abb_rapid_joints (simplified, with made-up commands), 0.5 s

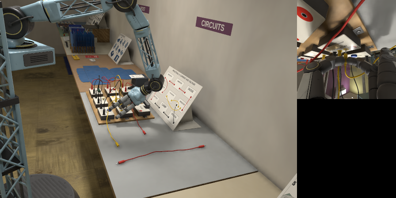R joints 40 69 2 90 22 64 103, 522 -234 77, -27 68 -69, -93 -37 0, 4, tips 0 -17 159, 30 106 171, 0 10 161, -30 94 176. Torso joints 708. Base. Camera -431 -1201 712, 72 58 -39, 65 -75 8
MoveAbsJ [39.6,69.3,1.9,90.5,21.9,64.3,102.7], v10, fine, tool0;
g_MoveTo 3.5;
Set_thumb [0.0,-16.8,158.9];
Set_index [30.3,106.5,171.3];
Set_middle [0.0,10.0,161.5];
Set_ring [-30.3,94.0,176.2];
Set_torso [707.8];
Set_base [0.0,0.0,0.0];

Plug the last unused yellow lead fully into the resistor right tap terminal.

MoveAbsJ [39.5,70.3,1.9,89.6,21.9,64.1,102.6], v20, fine, tool0;
g_MoveTo 0.0;
Set_thumb [0.0,-6.4,152.9];
Set_index [30.3,108.2,170.5];
Set_middle [0.0,-6.0,151.4];
Set_ring [-30.3,93.6,176.3];
